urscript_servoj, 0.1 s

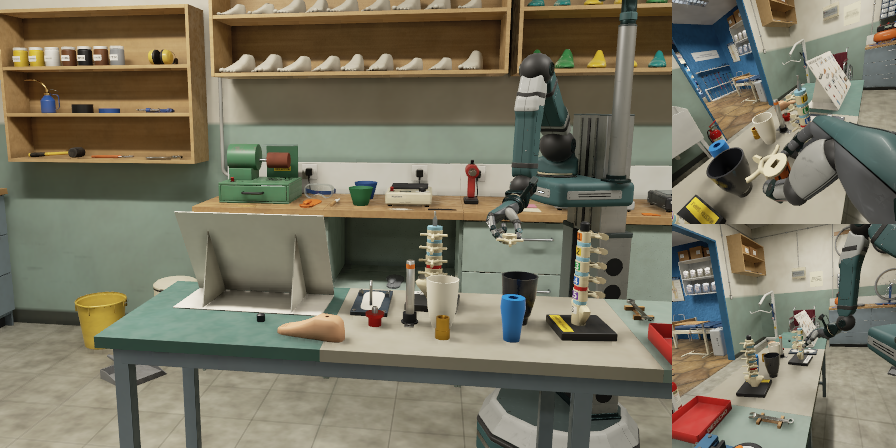R joints -47 39 136 -55 68, 377 400 188, -3 80 -60, 100 -1 -6, 21, tips 16 20 124, 15 69 126, 7 44 66. Torso joints 716. Base. Camera 1043 2078 546, -11 -98 -18, -99 11 0
servoj([-0.8278, 0.6855, 2.3813, -0.9552, 1.1945])
rq_move(199)
set_thumb([0.016, 0.020, 0.124])
set_index([0.015, 0.069, 0.126])
set_middle([0.007, 0.044, 0.066])
set_torso([0.716])
set_base([0.000, 0.000, 0.0000])

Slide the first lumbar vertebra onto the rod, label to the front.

servoj([-0.7413, 0.5824, 2.3774, -0.8552, 1.1904])
rq_move(239)
set_thumb([0.016, 0.026, 0.123])
set_index([0.015, 0.064, 0.125])
set_base([0.000, 0.000, 0.0002])
